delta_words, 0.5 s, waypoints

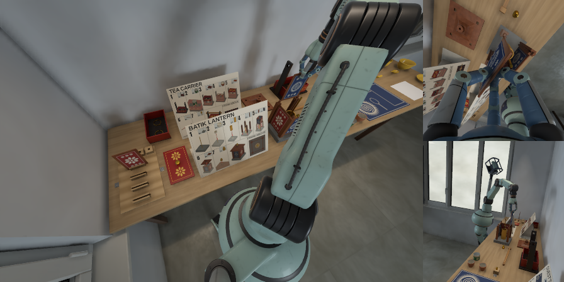R 429 403 624, -3 100 7, 33 7 -94, 2, tips 0 -11 147, 6 5 146, -6 5 146. Base. Head -32 57. Camera 1550, 0 84 54, 100 0 0

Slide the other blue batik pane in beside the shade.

R down 12 tipaway 0 close 2t500511495i490492493m510492493 B500500500 E500500
